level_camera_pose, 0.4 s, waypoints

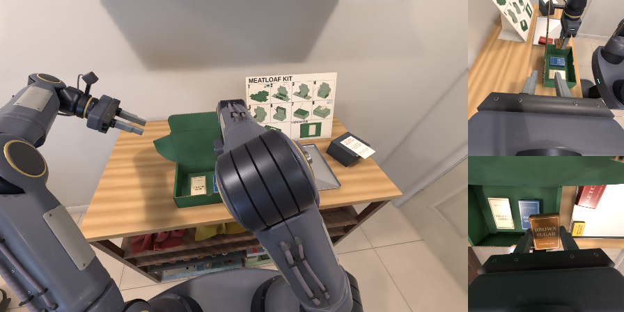R -4 505 417, 0 100 1, 97 0 25, 54. L -292 363 462, 82 57 10, 14 -2 -99, 35. Base. Head -8 47. Camera 623, 0 73 68, 100 0 0
R499626354500600501597500525054 L427591366582557510514498401035 B500500500 E500500

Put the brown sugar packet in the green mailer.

R472630352500600501599500514052
